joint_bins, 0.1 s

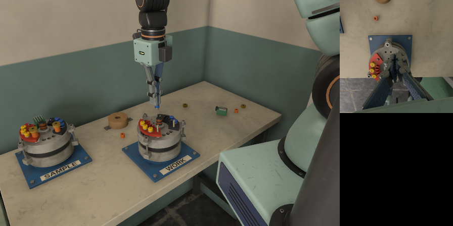R joints -43 28 -21 111 14 44 -22, 439 199 167, 1 0 -100, 59 -81 0, 1. Torso joints 376. Base. Camera -203 349 513, 82 -25 -52, -29 -96 0

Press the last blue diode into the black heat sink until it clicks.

130 129 129 131 129 124 126 0 128 128 128 128
